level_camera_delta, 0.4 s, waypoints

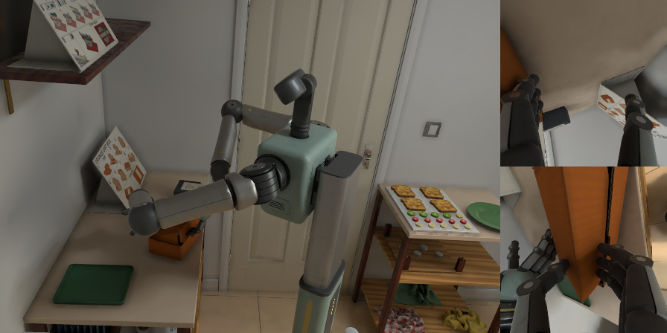R -179 1012 1473, -57 82 6, 79 57 -24, 40, tips 0 -30 145, 23 29 146, 0 27 146, -23 27 146. L -373 1034 1519, -23 74 63, -91 -39 13, 126, tips 0 76 145, 23 -74 147, 0 -75 147, -23 -74 147. Base. Camera 1972, 4 44 90, 100 -8 0

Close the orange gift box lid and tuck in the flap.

R503503500498500492485t500505499i500496499m500499500r500500499 L500500500t500500500i500501500m500500500r500500500 B500500500
